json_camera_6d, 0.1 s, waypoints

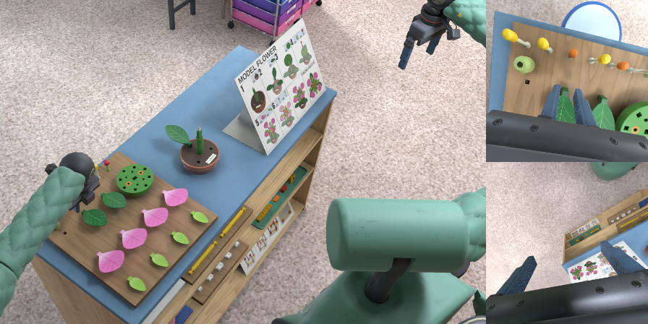R 489 -296 1399, -5 64 77, -80 43 -42, 110. L -474 125 1452, -23 52 83, 58 -61 54, 24. Camera 1293, 5 -64 -77
{"right": {"position": [0.489, -0.296, 1.399], "rotation": [0.600, 0.635, -0.486, -0.798, 0.434, -0.418], "gripper": 0.110}, "left": {"position": [-0.474, 0.125, 1.452], "rotation": [-0.781, -0.603, 0.162, 0.582, -0.609, 0.538], "gripper": 0.024}}

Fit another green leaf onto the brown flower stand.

{"right": {"position": [0.489, -0.295, 1.398], "rotation": [0.601, 0.635, -0.485, -0.797, 0.436, -0.418], "gripper": 0.110}, "left": {"position": [-0.475, 0.127, 1.453], "rotation": [-0.782, -0.602, 0.161, 0.581, -0.611, 0.538], "gripper": 0.024}}
